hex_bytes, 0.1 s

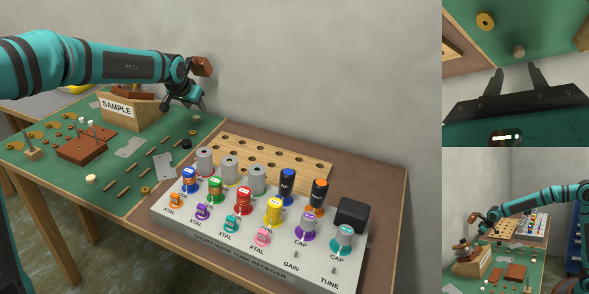R -92 531 954, 28 83 49, -87 1 49, 52. Camera 598, -1 59 81, 100 1 0

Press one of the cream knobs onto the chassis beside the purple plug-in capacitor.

80D80D82980080080086B
